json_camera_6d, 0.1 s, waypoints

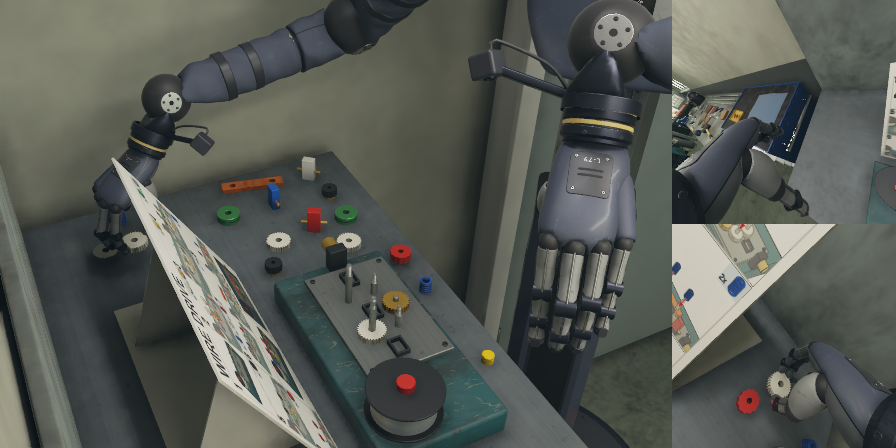R -312 20 1263, -1 78 62, -67 46 -58, 32, tips 15 25 124, 24 71 125, 6 72 125, -10 42 56, -22 42 51. L 192 59 734, 0 78 62, 26 -60 76, 96, tips 15 12 123, 21 -106 124, 4 -106 125, -13 -107 122, -28 -104 102. Camera 1739, 0 -78 -62
{"right": {"position": [-0.312, 0.020, 1.263], "rotation": [0.739, 0.423, -0.524, -0.673, 0.457, -0.581], "gripper": 0.032, "thumb": [0.015, 0.025, 0.124], "index": [0.024, 0.071, 0.125], "middle": [0.006, 0.072, 0.125], "ring": [-0.010, 0.042, 0.056], "little": [-0.022, 0.042, 0.051]}, "left": {"position": [0.192, 0.059, 0.734], "rotation": [-0.966, -0.163, 0.201, 0.259, -0.599, 0.757], "gripper": 0.096, "thumb": [0.015, 0.012, 0.123], "index": [0.021, -0.106, 0.124], "middle": [0.004, -0.106, 0.125], "ring": [-0.013, -0.107, 0.122], "little": [-0.028, -0.104, 0.102]}}

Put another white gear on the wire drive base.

{"right": {"position": [-0.283, -0.010, 1.269], "rotation": [0.835, 0.340, -0.432, -0.550, 0.519, -0.655], "gripper": 0.017, "thumb": [0.017, 0.038, 0.121], "index": [0.023, 0.063, 0.123], "middle": [0.006, 0.067, 0.123], "ring": [-0.010, 0.043, 0.056], "little": [-0.021, 0.041, 0.051]}, "left": {"position": [0.192, 0.058, 0.734], "rotation": [-0.968, -0.158, 0.194, 0.250, -0.600, 0.760], "gripper": 0.096, "thumb": [0.015, 0.012, 0.123], "index": [0.021, -0.106, 0.124], "middle": [0.004, -0.106, 0.125], "ring": [-0.013, -0.107, 0.122], "little": [-0.028, -0.104, 0.102]}}
